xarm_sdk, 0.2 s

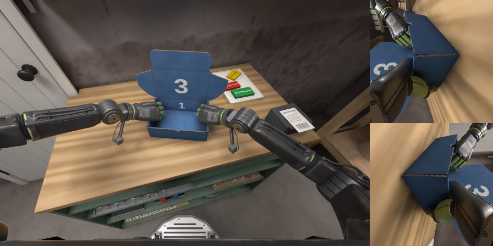R 542 -97 38, 71 -8 -70, 10 99 0, 4, tips 15 37 124, 21 56 124, 4 56 124, -12 57 121, -27 58 109. L 560 132 38, 72 -5 -70, 8 100 1, 4, tips 13 -38 124, 20 -56 124, 4 -57 124, -12 -57 121, -27 -63 109. Base. Head 0 52. Camera 99 -1 560, 62 0 -79, 0 -100 0
right.set_servo_cartesian([541.7, -97.2, 38.3, -179.8, 45.7, 174.1])
right.set_gripper_position(33)
right.move_thumb(15.1, 37.4, 123.9)
right.move_index(21.4, 56.0, 123.7)
right.move_middle(4.0, 56.5, 124.4)
right.move_ring(-11.8, 56.8, 120.8)
right.move_little(-26.9, 57.5, 109.0)
left.set_servo_cartesian([560.3, 131.6, 37.6, 179.2, 45.9, 174.6])
left.set_gripper_position(35)
left.move_thumb(12.9, -37.5, 124.5)
left.move_index(20.4, -56.0, 123.7)
left.move_middle(3.9, -56.9, 123.6)
left.move_ring(-12.5, -56.7, 121.4)
left.move_little(-27.3, -63.2, 108.6)
base.move(0.0, 0.0, 0.0)
head.move(-0.1, 51.7)

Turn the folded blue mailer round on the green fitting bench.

right.set_servo_cartesian([549.9, -128.8, 39.1, -180.7, 45.7, 174.5])
right.set_gripper_position(0)
right.move_thumb(19.3, 67.9, 109.1)
right.move_index(19.8, 45.0, 119.1)
right.move_middle(4.4, 48.8, 120.9)
right.move_ring(-11.6, 54.2, 119.9)
right.move_little(-26.9, 57.3, 109.0)
left.set_servo_cartesian([563.5, 93.8, 38.4, 179.9, 45.9, 175.7])
left.set_gripper_position(0)
left.move_thumb(18.8, -71.7, 107.5)
left.move_index(20.6, -43.8, 118.9)
left.move_middle(4.1, -53.2, 122.0)
left.move_ring(-12.2, -53.7, 120.4)
left.move_little(-27.6, -63.8, 108.7)
head.move(0.0, 51.6)
